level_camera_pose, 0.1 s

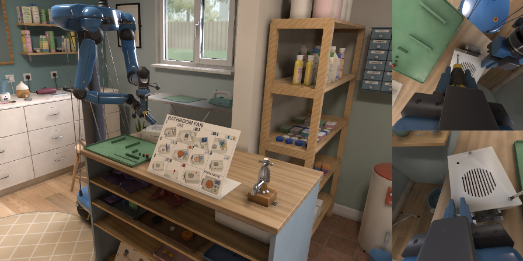R -283 565 1964, 72 66 -23, -31 0 -95, 14. L -319 438 1846, 0 100 0, 20 0 98, 33. Base. Camera 639, 1 30 95, 100 -2 0
R429641741572566477469500405014 L420609712500600500520500598033 B500500500

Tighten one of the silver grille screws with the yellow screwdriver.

R429642741571566477469500405014 L420609712500600500501500600000
